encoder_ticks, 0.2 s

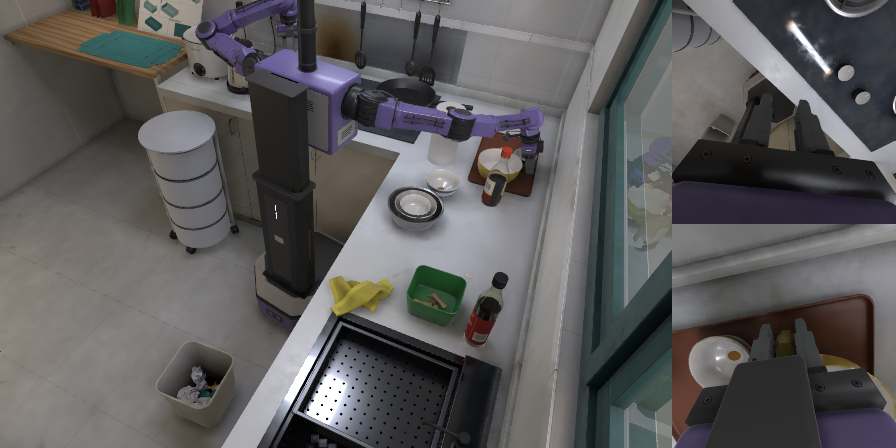R joints 77 69 91 45 55 82 -144, 499 -731 838, 5 -30 -95, -98 -18 0, 28. L joints 153 85 58 132 -11 -140 -31, 331 311 1080, 0 0 -100, 71 -70 0, 30. Torso joints 713. Base. Camera -1085 -899 1899, 59 40 -70, 57 -82 2
2925,2829,3083,2558,2676,2982,412,28,3789,3013,2707,3548,1922,457,1692,30,713,0,0,2048

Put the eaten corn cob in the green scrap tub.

2976,2873,3111,2645,2597,3083,397,18,3790,3012,2708,3547,1924,456,1693,30,712,0,0,2048
